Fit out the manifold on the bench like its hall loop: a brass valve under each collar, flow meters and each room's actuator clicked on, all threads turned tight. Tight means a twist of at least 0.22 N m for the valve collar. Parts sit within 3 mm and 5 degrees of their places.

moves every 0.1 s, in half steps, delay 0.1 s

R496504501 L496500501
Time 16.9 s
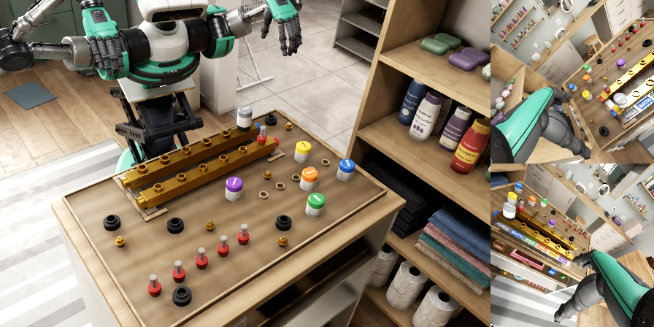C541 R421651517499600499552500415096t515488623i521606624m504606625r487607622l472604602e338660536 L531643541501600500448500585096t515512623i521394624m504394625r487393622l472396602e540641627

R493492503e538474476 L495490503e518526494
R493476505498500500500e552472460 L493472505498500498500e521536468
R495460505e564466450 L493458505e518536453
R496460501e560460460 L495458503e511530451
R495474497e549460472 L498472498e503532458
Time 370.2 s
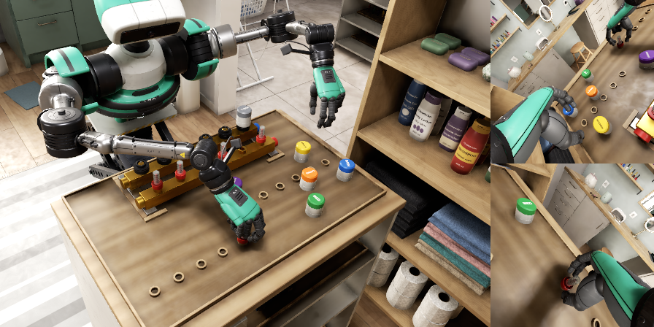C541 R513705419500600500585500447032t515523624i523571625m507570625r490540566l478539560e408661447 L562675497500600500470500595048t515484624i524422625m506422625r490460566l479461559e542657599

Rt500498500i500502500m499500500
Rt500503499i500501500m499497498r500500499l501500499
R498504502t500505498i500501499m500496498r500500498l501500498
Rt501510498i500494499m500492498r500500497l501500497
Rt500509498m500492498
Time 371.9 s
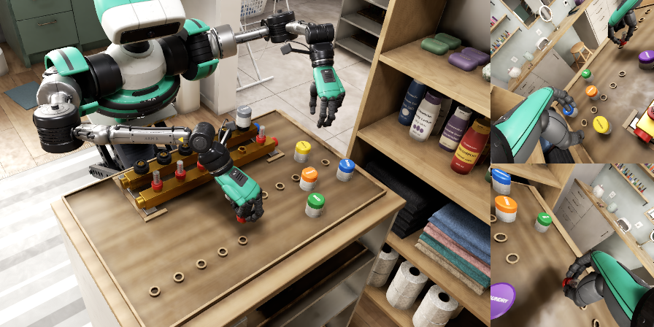C541 R513696430500600500591500459015t516533623i523561624m506564625r490541560l478540555e405657446 L562675498500600500470500595048t515484624i524422625m506422625r490460566l479461559e542657599

R497468608500470500500t501522492i499491497
R496476612502470502500t501524491m499483493
R496476612502470500500t501525490i499490497m499482492r500500499
R496482612502470500500r500501498l501500499e509482508
R494484611500470500500i498491497m499483492
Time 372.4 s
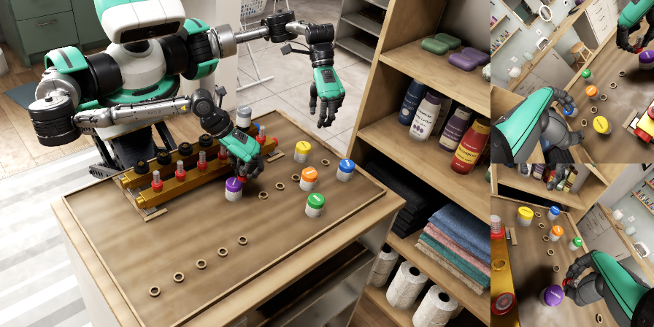C541 R512689457500600500599500484014t516533623i523560624m506564626r490542559l478541553e404653447 L562675497500600500470500595048t515484624i524422625m506422625r490460566l479461559e542657599

R495490607500472500500t500519493i499495498m499486494r499501498l500501498
R496494602500474500500t499511496i499498499m499489495r499501498
R497506587502478500500t498507498i500500499m500491496
R497512571502480500500t498505499i500501500m499492497
R498520547502486500500t498508498m499491496
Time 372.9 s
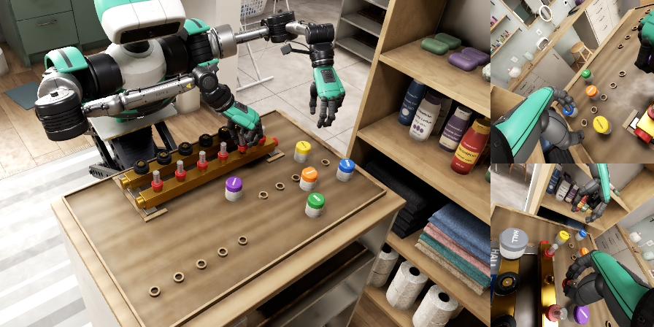C541 R511686483500600499600500507015t516532624i523560624m506564626r490543556l478542551e408651449 L562675497500600500470500595048t515484624i524422625m506422625r490460566l479461559e542657599

R499522524500492500500t499514496i499498500m499489496e503496503
R500518508500496500500t499511497i499497499m500491496e503496503
R500510502t499508498i500498500m500492497
Rt499509497m500491496
Rt499511496i500498499m500490495
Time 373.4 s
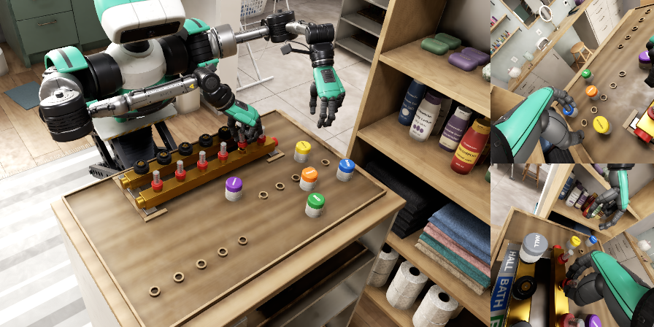C541 R511690490500600500599500515015t516532624i523560624m506564626r490543556l478542551e410652450 L562675497500600500470500595048t515484624i524422625m506422625r490460566l479461559e542657599

Rm500490496
Rt499510497
Rt499515495i499497499m500489495
Rt500520494i499494499m500486494
Rt500520493
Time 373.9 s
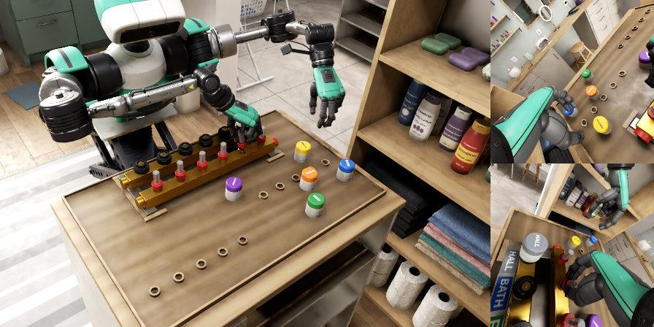C541 R511690490500600500599500515015t516532624i523560624m506563626r490543556l478542551e410652450 L562675497500600500470500595048t515484624i524422625m506422625r490460566l479461559e542657599

Ri499494498
R498506500t500516494i499496498m499487494
R498510500t499513496i499498499m499488495
R498512500t499511497i500499500m499489495
R498512500
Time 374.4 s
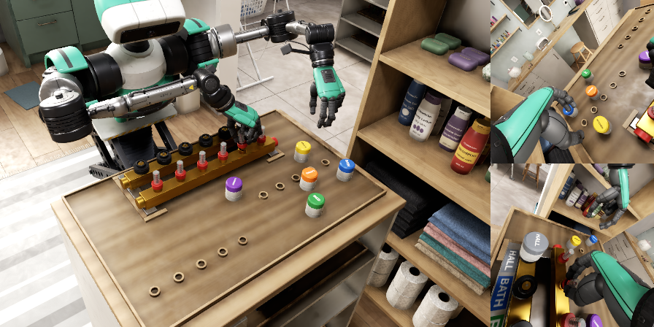C541 R511691490500600500599500514014t516532624i523559624m507564626r490543556l478542551e410652449 L562675497500600500470500595048t515484624i524422625m506422625r490460566l479461559e542657599

R498516500t499512496
R500520500t499514496i499498499m499488495
R500520498t499515495i499497499
Rt500520493i499494498m499485493
Rt500523492i499493498m499484493
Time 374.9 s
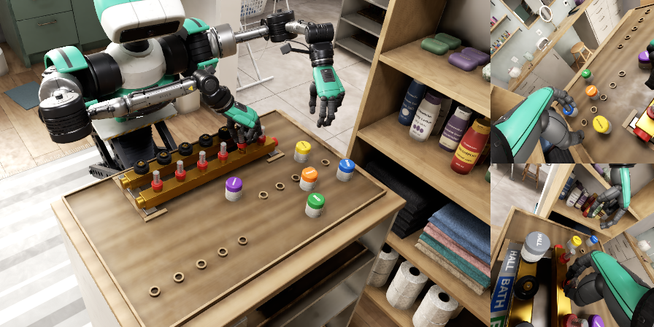C541 R511691490501600500599499515014t516532624i523560624m506563625r490543556l478542551e410653449 L562675498500600500470500595048t515484624i524422625m506422625r490460566l479461559e542657599

Rt500524491i499492497m499483492
R499518496
R499516494t499522492i499494498
R500508492
R502506492t498520493i499496499m500484493
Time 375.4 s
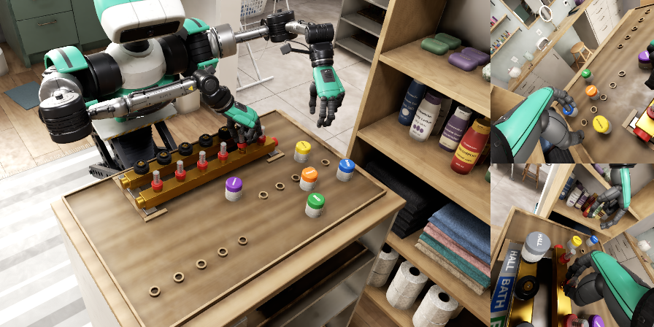C541 R511691490501600500599499515013t517533624i523558624m506564625r490543556l478542551e410653449 L562675498500600500470500595048t515484624i524422625m506422625r490460566l479461559e542657599

R503506495t498518494m500485494
R502508498t498516494i499497499m500486494
R500508500t497514495i499498499m499487494
R500508502t497512496i500499500m499488495
R498508502t497511497i500500501
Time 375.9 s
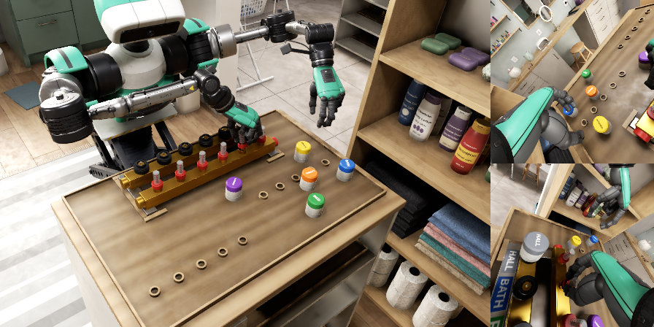C541 R511691490500600500599500514013t517533624i523559624m506563626r490543556l478542551e410653449 L562675498500600500470500595048t515484624i524422625m506422625r490460566l479461559e542657599

R496508499t497515495i500498499m500486494
R495508497
R495508497t498513496i500499500m500488495
R495508495m499487494
R497508493t498516495i499498500m499486494
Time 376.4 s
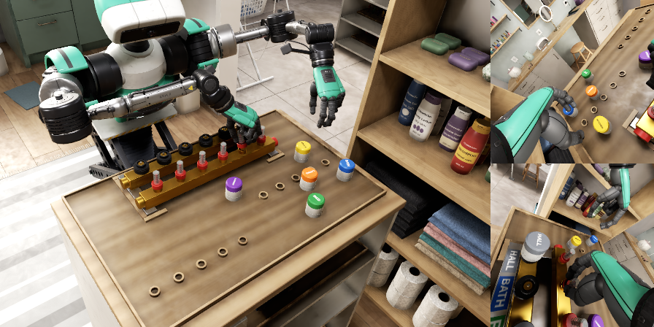C541 R511691490500600500599500514014t516532624i524559624m507564626r490543556l478542551e410653449 L562675498500600500470500595048t515484624i524422625m506422625r490460566l479461559e542657599

R499508494t498515495i499499499
R501508494t498513496m499487494
Rt498511497i500500499m499488495
R503508497t498513496i500499500m499486494
R500510500t498518494i500497500m499484493
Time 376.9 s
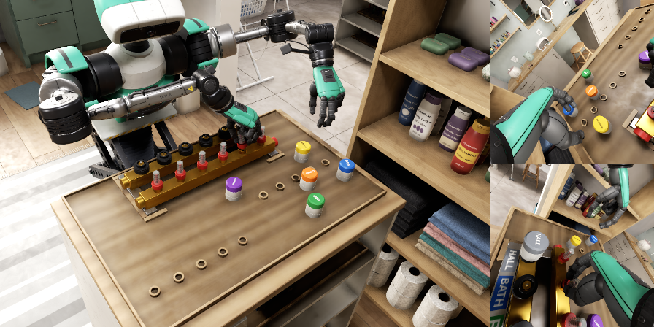C541 R511691490500600500599500515014t516532624i523559624m506564626r490543556l478542551e410653449 L562675498500600500470500595048t515484624i524422625m506422625r490460566l479461559e542657599

R500512500t499520493i499495499m499484492
R498518500i499496499
R498520498t498517494i499498499m500485493
R499520496t497515495m500486494
hold
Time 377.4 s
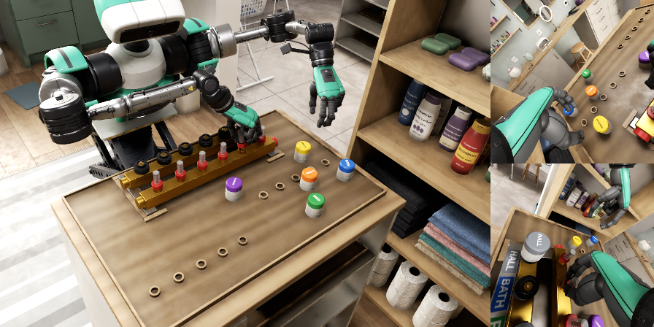C541 R511691490501600500599499515013t516533624i523559624m505564625r490543556l478542551e410653449 L562675498500600500470500595048t515484624i524422625m506422625r490460566l479461559e542657599

Rt497516494m500485493
Rt497518494i500497499m500484493
Rt498519493i500496499m500483492
R502512492t498522492i499495499m499482492
R502506490
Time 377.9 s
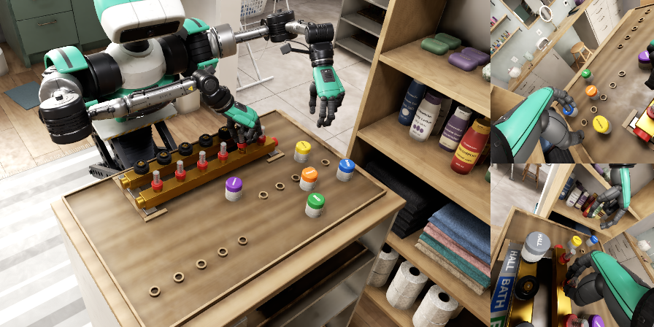C541 R511691490501600500599499515013t516533624i524559624m506564625r490543556l478542551e410653449 L562675498500600500470500595048t515484624i524422625m506422625r490460566l479461559e542657599

R504506493t497521492
R505508497t497520493
R502508500t496517494i500497499m501485493
R499508504t496514495i500499499
R497508503t496512496i500501500m501487494
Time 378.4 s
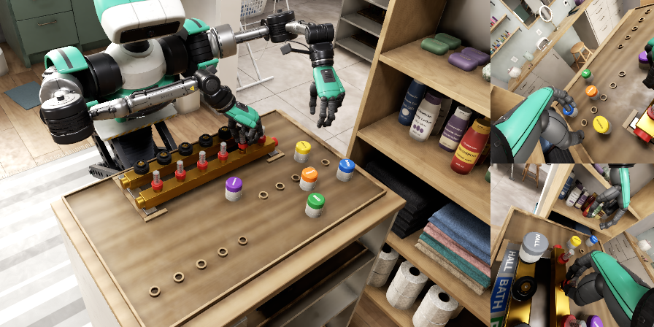C541 R512691490500600500599500514012t516533624i523558624m505563626r490543556l478542551e411653449 L562675498500600500470500595048t515484624i524422625m506422625r490460566l479461559e542657599

R495508503t496510497i500502501
R492508500
R490508498t498512496
R493508494t500511497i499497499m499488496
R496508491t500510497i500497499m499488496e498492502
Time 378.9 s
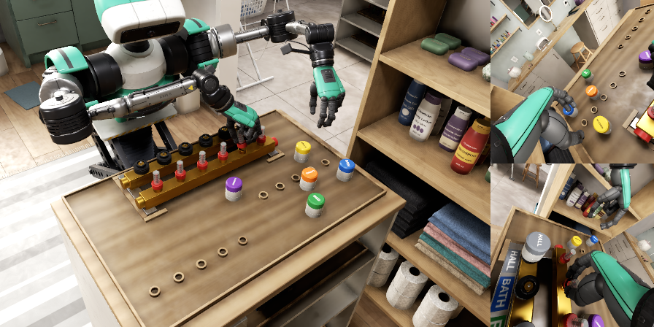C541 R510691490500600500599500514015t513531624i523560625m507564625r490543556l478542551e410653449 L562675498500600500470500595048t515484624i524422625m506422625r490460566l479461559e542657599

R498508491
R500508492t500511497i500498499m499488495
R503510495t500512497m499487495
R507510497t500513496i499498499
R504510501t500516495i499496499m499486494
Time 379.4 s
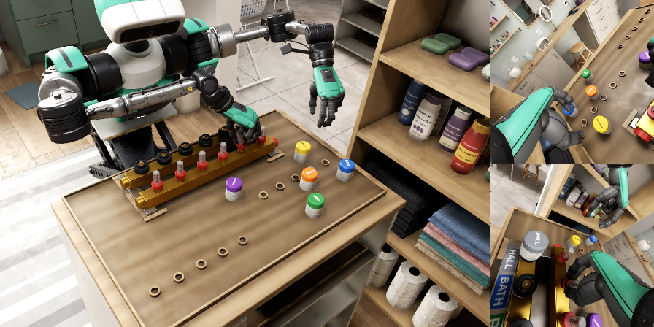C541 R511691489500600500599499514015t515531624i524559624m506563625r490543556l478542551e409653449 L562675498500600500470500595048t515484624i524422625m506422625r490460566l479461559e542657599

R499510504t499517495
R497516503
R498520502
R498522500t499515495
hold
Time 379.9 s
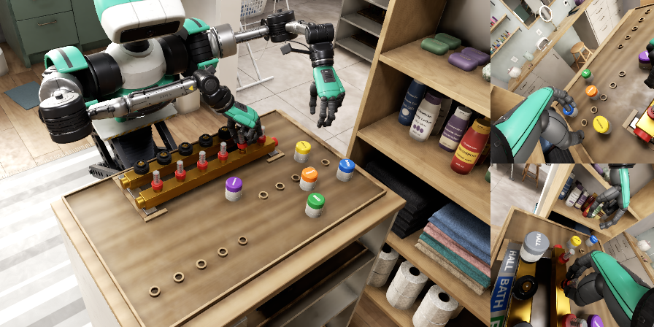C541 R511691490501600500599499514014t515532624i523559624m505563625r490543556l478542551e410653449 L562675498500600500470500595048t515484624i524422625m506422625r490460566l479461559e542657599

R499520496t499513496i500498499m501487494
Rt499515496
Rt499517495i499496499m500485494
R499514496t499520493i499495498m499484493
R499504496t499521493
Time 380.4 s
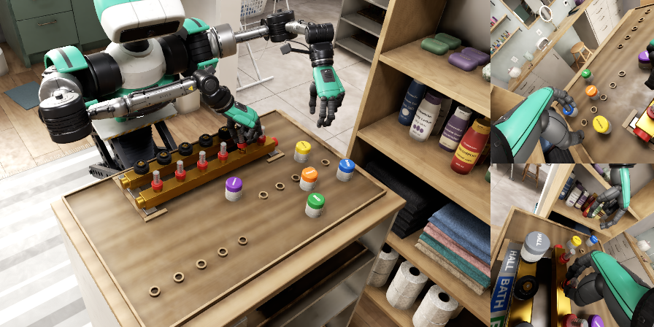C541 R511691490501600500599499514014t515532624i523558624m506563625r490543556l478542551e410653449 L562675498500600500470500595048t515484624i524422625m506422625r490460566l479461559e542657599

R499498496t499519493
R498494498i499497499
R498494500t499518494i499498500
Rt499511497i500502501m500487495
R500500502t499510497m500488495
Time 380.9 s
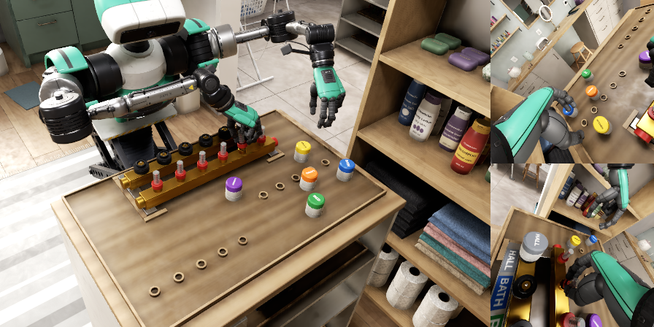C541 R511690489500600500599500514013t515532624i523557624m506563625r490543556l478542551e410652449 L562675497500600500470500595048t515484624i524422625m506422625r490460566l479461559e542657599

Rt499509498m500489496
Rt499508498i500502501m499490497
Rt499507498i500503501m499491497
Rt499506498m500493497
Rt500503499m500495498r500499501l501499501
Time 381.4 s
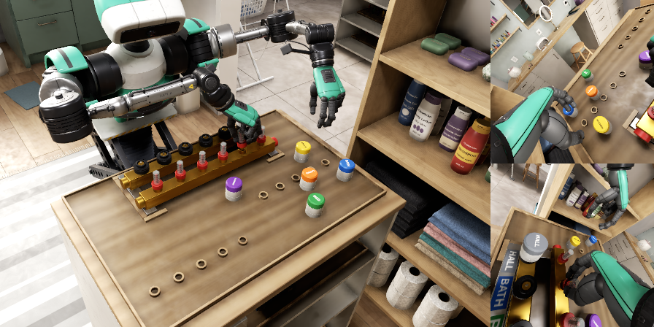C541 R511690490500600500599500514015t515531624i523560625m506563626r490543556l478542551e410652449 L562675497500600500470500595048t515484624i524422625m506422625r490460566l479461559e542657599

Rr500499503l501499502
Rr500499503l501499503
R500508500t500506499i500499500
R500512502m500494498
R498514502t499507498i500499499l500500499
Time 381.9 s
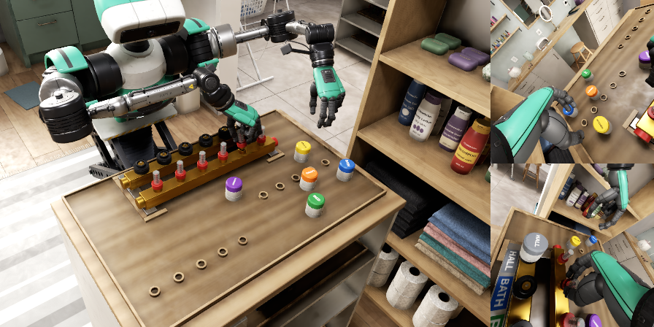C541 R511690490500600500599500515017t515530624i523561625m506563626r490542559l479541554e410652449 L562675497500600500470500595048t515484624i524422625m506422625r490460566l479461559e542657599

R498514500t499505499r500500499
R498518500t499506499
R498522500t499509498i500499500m500493497
R498522498t499514496i500496499m500491496r500500499
Rt499517495i499495499m500489496r500501498l500501499
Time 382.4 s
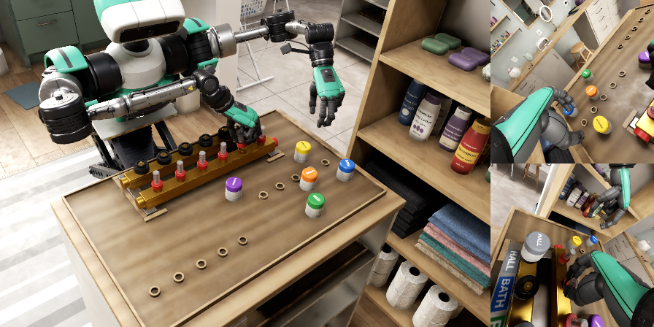C541 R511691490501600500599499515016t516531624i523560624m506563625r490542558l478541553e410653449 L562675498500600500470500595048t515484624i524422625m506422625r490460566l479461559e542657599

Rt498518494i499494498m499488496
Rt498519493m499487495l500501499
Rt498517494
R502516492t497516495i499496499r500500499
R502510490t497517494l501500499
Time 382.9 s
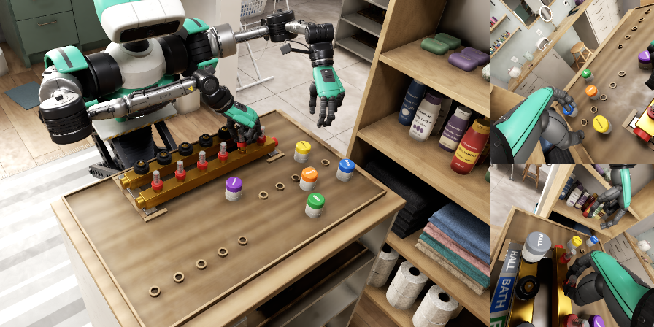C541 R511692491501600500599499515013t517533624i523558624m506564625r490543557l478542552e410653449 L562675498500600500470500595048t515484624i524422625m506422625r490460566l479461559e542657599

R502508492
R503508495
R502510498t496516495
R500510502t496515495i500497499m500487495
R498508502t496514495m500488495
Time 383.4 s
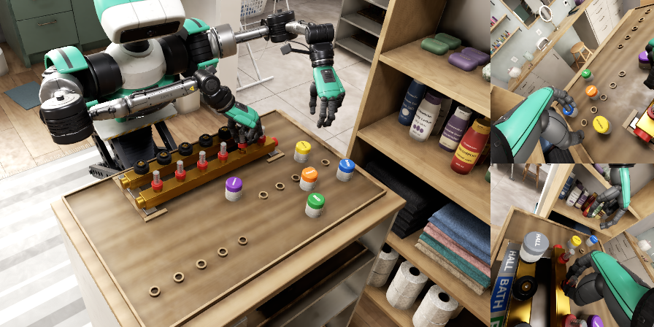C541 R511691490500600500599500514013t517533624i523558624m506563625r490543556l478542551e410653449 L562675498500600500470500595048t515484624i524422625m506422625r490460566l479461559e542657599

R496508501t496513496i500498499m500489496
R494508499t497512496i500500499
Rt497511497i500501500
R495508497t498511497
R495508495t499515495i500498500m499486494
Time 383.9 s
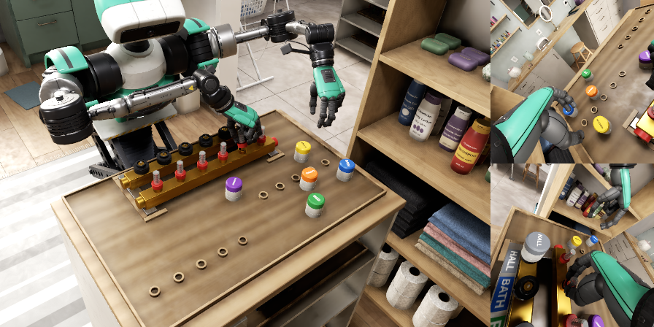C541 R511691490500600500599500514014t514532624i523558623m506564626r490543556l478542551e410653449 L562675498500600500470500595048t515484624i524422625m506422625r490460566l479461559e542657599

R497508493t500516495
R499510494t500515495m500486495e496490501
Rt499513496i500499500m500487495e500492502
R501510496t498512496i499500500
Rt498511496m499488495
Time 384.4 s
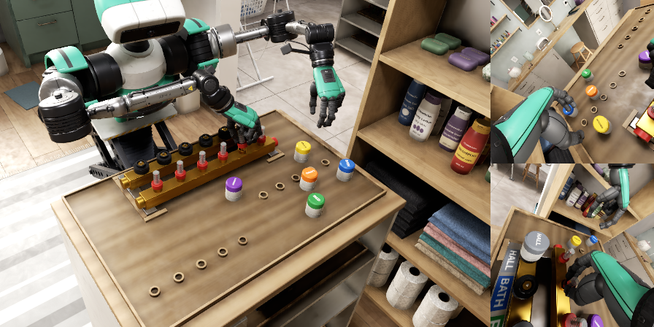C541 R511691490501600500599499515013t515533624i523558624m507564626r490543556l478542551e409652449 L562675498500600500470500595048t515484624i524422625m506422625r490460566l479461559e542657599

R498510500t498509497i500501500m499489496
R498514500
R498518500t499513496i500499500m500486495
R498520498t499517494i499496499m500485493
R498520498t499519493m500484493
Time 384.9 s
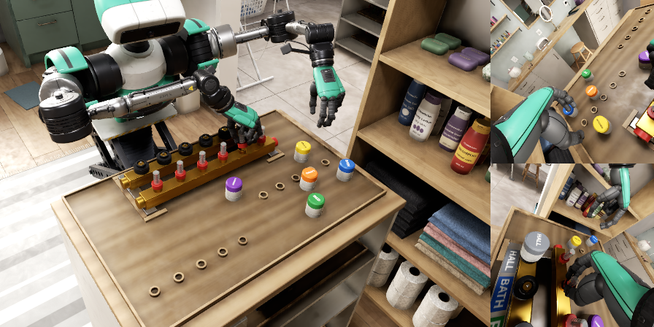C541 R511691490501600500599499515014t515533624i523559624m506564626r490543556l478542551e410653449 L562675498500600500470500595048t515484624i524422625m506422625r490460566l479461559e542657599

Rt499518494
hold
hold
R500512492
R502508490t498517494i500498499m499485494
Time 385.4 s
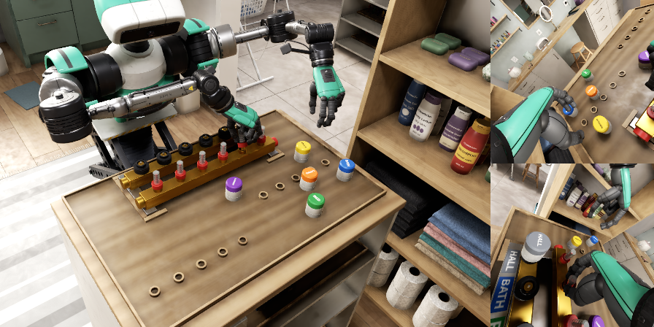C541 R511692490501600500599499515013t516533624i523558624m507564625r490543556l478542551e410653449 L562675498500600500470500595048t515484624i524422625m506422625r490460566l479461559e542657599

R504508493
R503510497t497516495
R502510502
R499510504
R497510503
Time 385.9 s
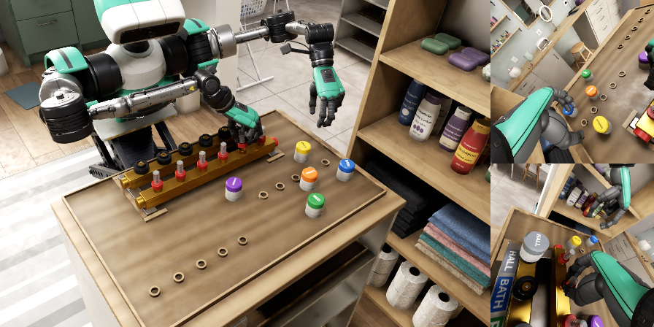C541 R511691490500600500599500514013t516532624i523557623m507563625r490543556l478542551e410653449 L562675498500600500470500595048t515484624i524422625m506422625r490460566l479461559e542657599

R496508501t497516495i500501501m499486495
R492508498t498515495m499487495
R493508496t498514496i500502501
R493508494t498511497i500502501m499487495
R495510493t498508498i501503501m499488496
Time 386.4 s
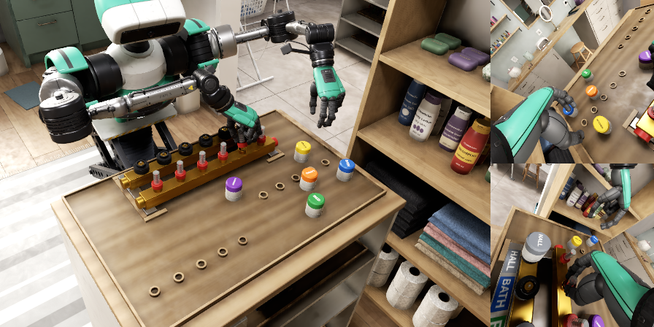C541 R511691491500600500599500515013t515533624i523557624m507565626r490543556l478542551e410653449 L563675498500600500470500595048t515484624i524422625m506422625r490460566l479461559e542657599

R498510491t498505498i501504501m499489496
R500510490t498503499m499491497
R502510492t499502499m499492497r500500501l500500501
R503510497t499505499i499499500m500491497r500500502l500499502
R502512502t499511497i499495499m500489497
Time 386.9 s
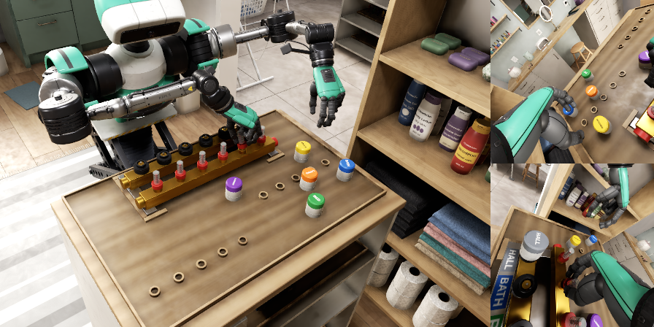C541 R511691489501600500599499515016t515531624i524562625m506564625r490543556l478542551e409653449 L562675498500600500470500595048t515484624i524422625m506422625r490460566l479461559e542657599

R499512504t500519494i499492497m499487495
R498516502t500521492i499493497m499486494r500500499l501500499
R498520500t500518494i499496498m499487494
R497520497t499516495i499499500m500487495l500501499
Rt499517495i499498500m500485494r500501499
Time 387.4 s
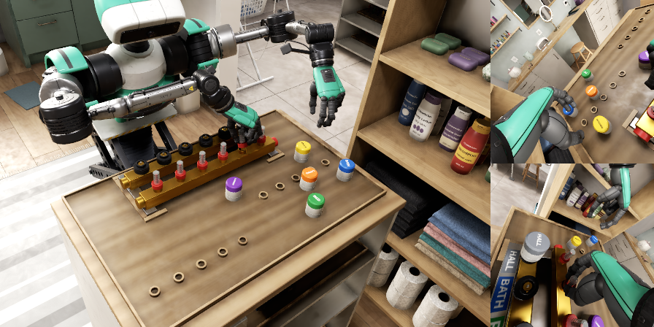C541 R511691490501600500599499515012t516533623i523557623m506564626r490543557l479541552e410653449 L562675498500600500470500595048t515484624i524422625m506422625r490460566l479461559e542657599

Rt498519493i499497499m500483493
Rt498517494m499485494
Rt497514495i500499500m499486495
R499512494t497511496i501500500m499487495
R499504494
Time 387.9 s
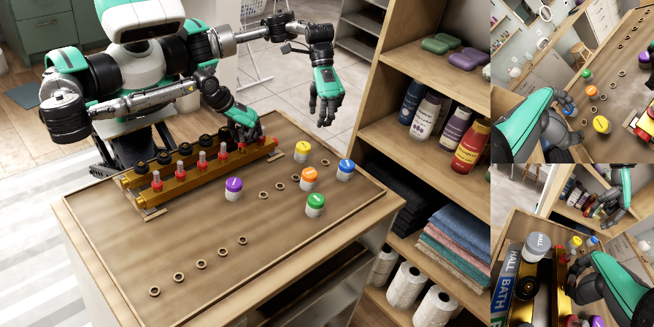C541 R511692491501600500599499515012t517534624i523558624m506564625r490543556l478542551e410653449 L562675498500600500470500595048t515484624i524422625m506422625r490460566l479461559e542657599

R499496494i500501500
R497494497
R498494500t497513496m500486494
Rt497509498i500502501m500488496
Rt497510497m500487495
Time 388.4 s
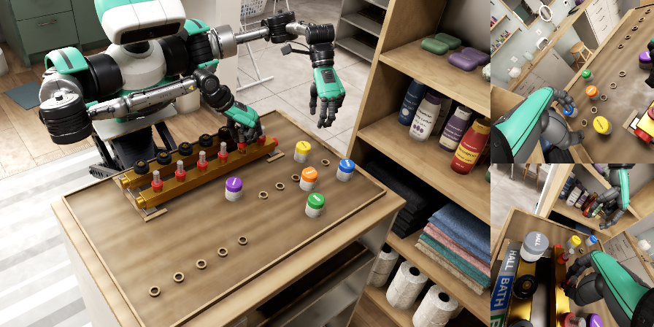C541 R511690490500600500599500514013t516533624i523558624m506564626r490543556l478542551e410653449 L562675497500600500470500595048t515484624i524422625m506422625r490460566l479461559e542657599

R500502500t499510497i500499500m500489496
Rt499505499i500501500m500493498
Rt499503499i500502500m500494498r500499501
Rr500499502l501499502
Rt500503499r500499503
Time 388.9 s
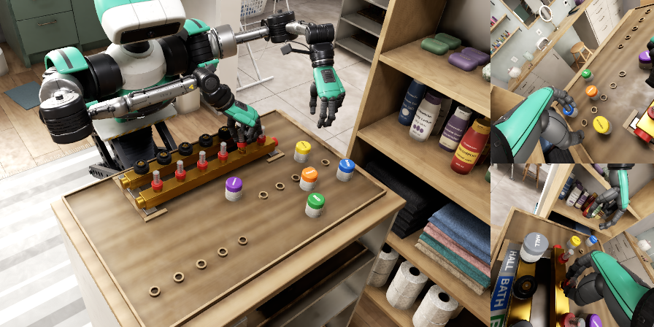C541 R511690490500600500599500515016t515531624i523560624m506564626r490543556l478542551e410653449 L562675497500600500470500595048t515484624i524422625m506422625r490460566l479461559e542657599

Rt500504499l501499502
Rt500508498i500499500m500494498
R500506502t500509498m500493498r500500499
R500510502i500498500r500500498l500501499
R500514502i500499500m499493497l500501498e500494502
